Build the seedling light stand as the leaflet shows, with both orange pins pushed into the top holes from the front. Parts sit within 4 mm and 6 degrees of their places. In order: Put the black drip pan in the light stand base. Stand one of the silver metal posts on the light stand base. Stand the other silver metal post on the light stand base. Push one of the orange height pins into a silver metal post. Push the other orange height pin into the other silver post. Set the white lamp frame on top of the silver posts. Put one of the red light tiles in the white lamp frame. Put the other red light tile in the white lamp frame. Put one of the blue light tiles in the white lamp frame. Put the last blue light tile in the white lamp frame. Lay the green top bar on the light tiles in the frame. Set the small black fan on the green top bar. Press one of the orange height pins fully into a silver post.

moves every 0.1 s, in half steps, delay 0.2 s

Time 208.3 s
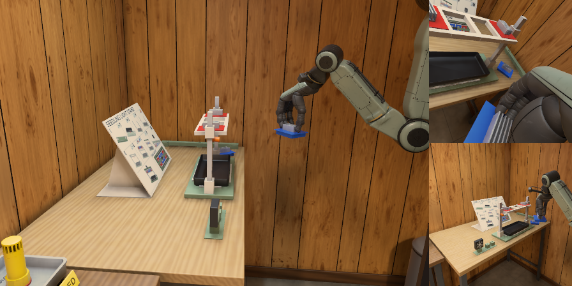C515 R566560536500600500449500586052t520521649i527591650m505591650r484586646e650557498

B560499495
B562499495
B562499496
B561499497
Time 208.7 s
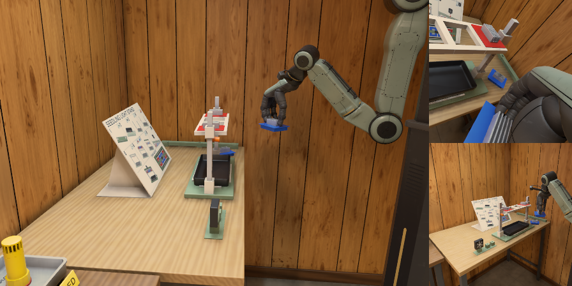C515 R555560561500600499450500587052t520521649i527591650m505591650r484586646e639557522

B559499497
B557499498
B553499499
B548499500
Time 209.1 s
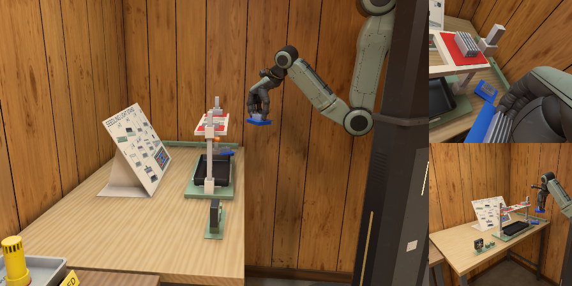C515 R544560586500600499451500587052t520521649i527591650m505591650r484586646e628557546

B543499500
B537499501
B531499501
B523499501
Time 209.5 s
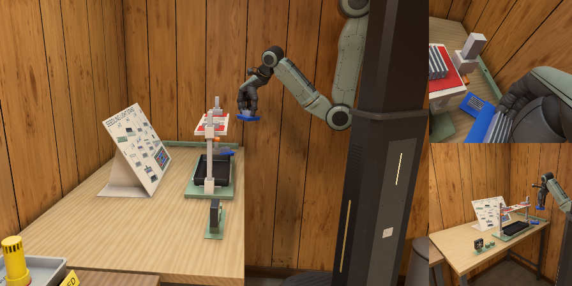C515 R536560605500600499451501587052t520521649i527591650m505591650r484586646e620557564

B516499502
B508499502
hold
hold
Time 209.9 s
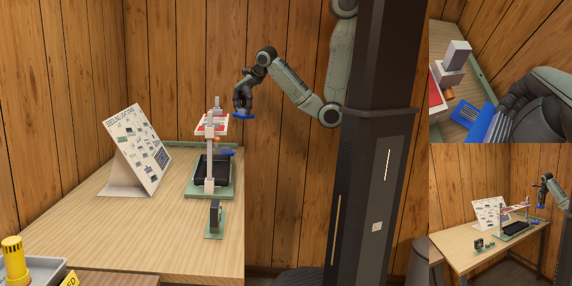C515 R533561612500600499451501587052t520521649i527591650m505591650r484586646e617557571

hold
hold
hold
hold
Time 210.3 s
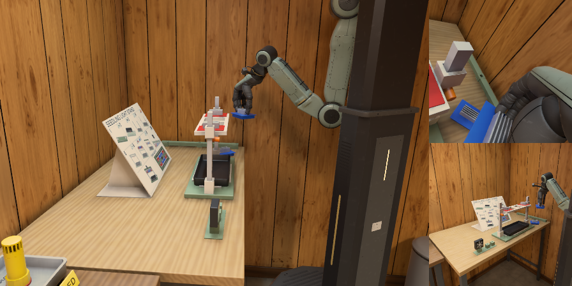C515 R533560611500600500451500587052t520521649i527591650m505591650r484586646e617557571

Rt500512498i501493499m500495498
hold
hold
R500498497 B500500500
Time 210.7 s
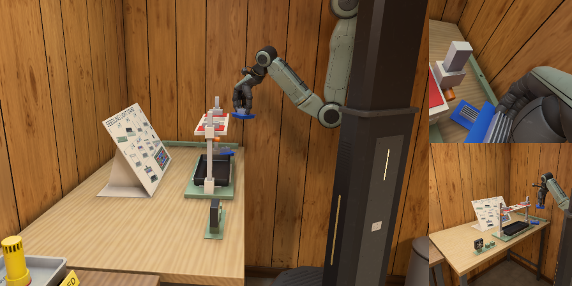C515 R533560611500600499451500587052t519521649i528591650m505591649r484586646e617557571

R493492480504494501500
R486482462512490504500
R489474457520494507500
R497466463528502509500
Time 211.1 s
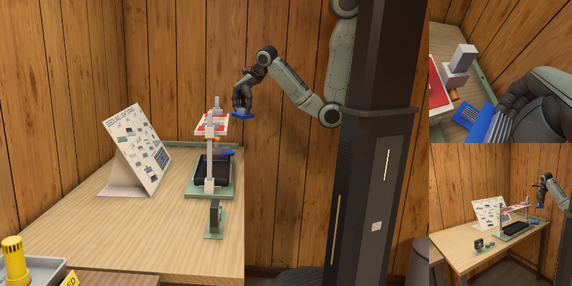C515 R532558607498600504448496585052t519521648i528591650m505591649r484586646e617557570

R500460470532506511500
R495456469531504508500
R479454455523492499500
R461454439513480492500
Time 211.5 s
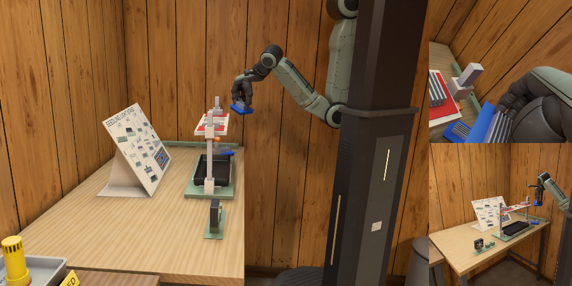C515 R531549600492596527451472583052t519520648i528591650m505591649r484586646e620557570

R455460430504472488500
R459470427495468486500
R468478422489466492500
R477482413484466498500
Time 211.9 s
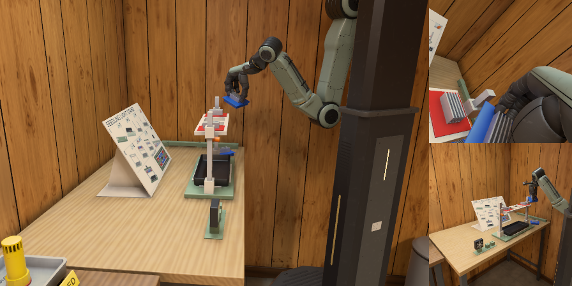C515 R522541586493595531434473570052t519520648i528591650m505591649r484586646e606556566

R483488408483468503500
R485494409482470504500
R482498417480468503500
R476500428481466499500t502513499m500496499
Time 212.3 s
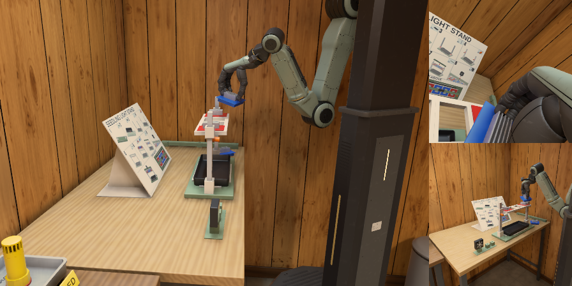C515 R517538565487598518419479555052t519520648i528591650m505591649r484586646e601555562

R472502444484466495500
R466506458489468492500
R460512470491468488500
R457516481492466487500
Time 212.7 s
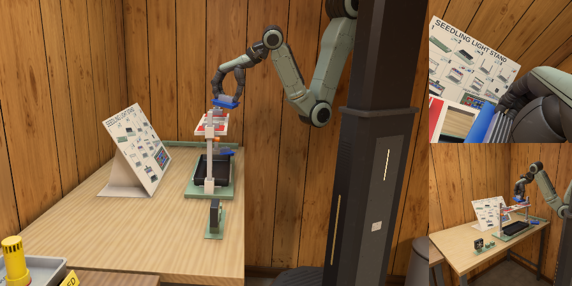C515 R511539552488599504407487535052t520521649i528591650m505591649r484586646e596554561

R457528488495468486500
R462542491497472488500
R475548494496482492500
R488546499498490496500
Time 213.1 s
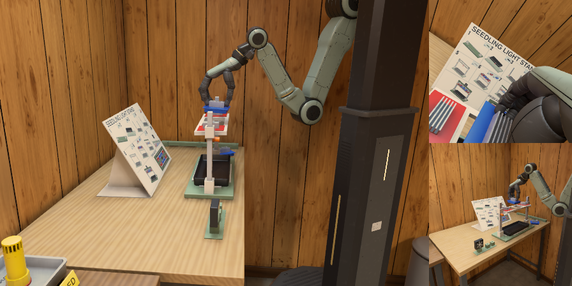C515 R502545548498600500401498512052t520521649i528591650m505591649r484586646e589552563

R497528500
R502508501499500502500
hold
hold
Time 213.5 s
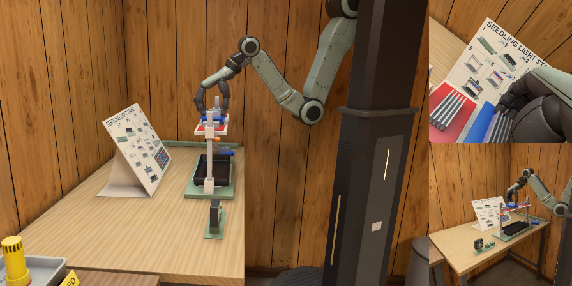C515 R501552547500600499400500507052t520521649i528591650m505591649r484586646e592553564

R499500502
R499500502500500497500
R499502502498498496500
R496502502498498496500
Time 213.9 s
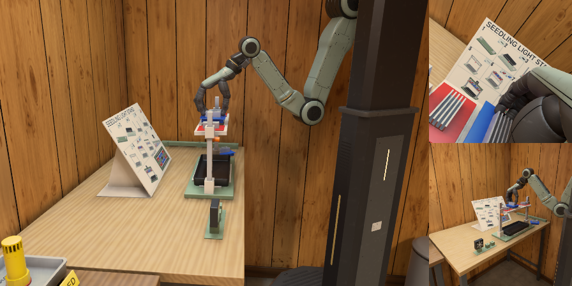C515 R501552547501600498400501507052t520521649i528591650m505591649r484586646e592553564

R496502502501498496500
R499504502
R500506500t500512498i499493499
R502508501
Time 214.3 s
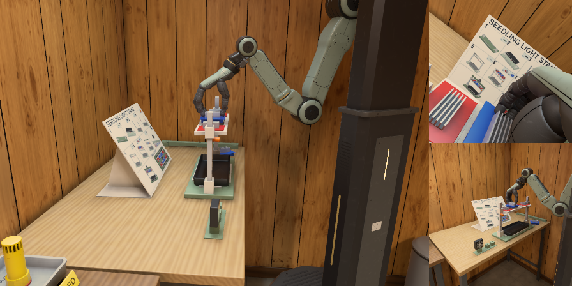C515 R500553548504600498400504506052t520521649i528591650m505591649r484586646e590553564

R502508501
R500510500
R500510500
R501510498498500499500
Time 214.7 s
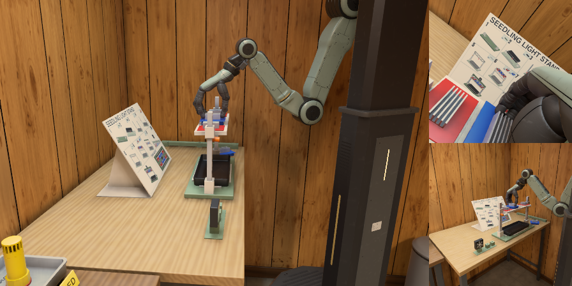C515 R500555548503600498400503506052t520521649i527591650m505591649r484586646e592553564

R500510500
R502508501
R502508501
hold
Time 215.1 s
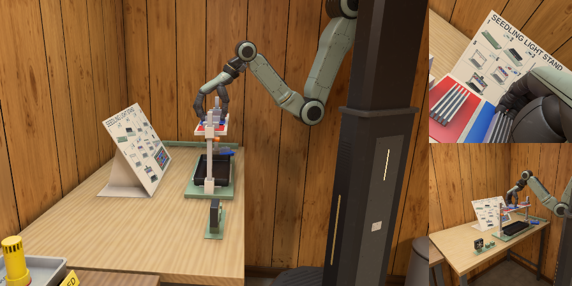C515 R500557548504600497400504506052t520521649i527591650m505591649r484586646e593554565

hold
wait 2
Rt500506500i500496500m500498500
Rt499500500i500499500m500499500
Rt500499500i500501500m500501500r500501500
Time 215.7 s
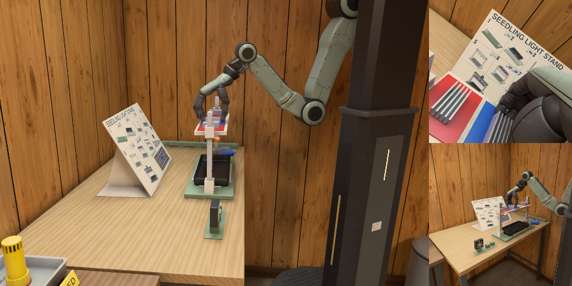C515 R500558548504600497400504506052t520521649i527591650m505591649r484586646e594554565

hold
Rt501500500i500501500m500502500r500502500
Rt500499500i500501500r500502500
Rt500495500i500505500m500505500r500506500
Rt500493500i500507500m500506500r500510500
Rt500495500i500505500r500511500
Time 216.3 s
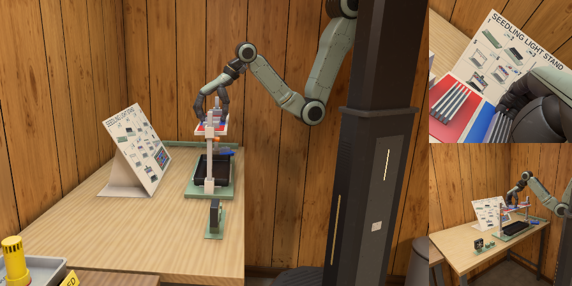C515 R500558548504600497400504506056t520518649i527593650m505594650r483588646e594554565

hold
hold
hold
R500488500
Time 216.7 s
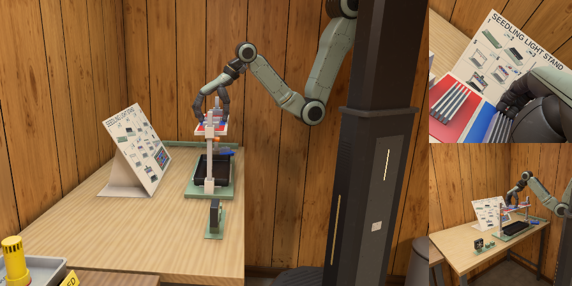C515 R500558548504600497400504506067t520513649i527599650m505599649r483600646e594554565

R500464500
R498442506500500503500t500497500i500503500m500503501r500503500
R496428522501500506500i500504500
R493432547503498512500m500503500
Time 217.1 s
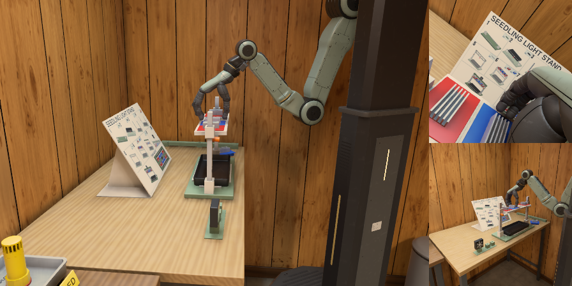C515 R500552548503600497400504506068t520513649i527599650m505599650r483600646e589552564

R487452575505494521500
R490472594505494521500
R498486603507496515500
R507494605508496506500
